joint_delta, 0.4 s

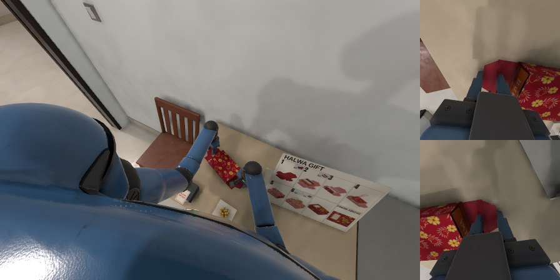R joints -29 2 92 1 -91 56, 408 -26 16, 3 4 -100, -46 -89 -5, 32. L joints 1 17 73 3 -90 -28, 532 216 16, -2 -4 -100, -45 -89 5, 33. Torso joints 733. Base. Camera 94 29 866, 49 23 -84, 42 -91 0

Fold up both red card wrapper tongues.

R507492516505497493499 L505505498503492495499 B500500500
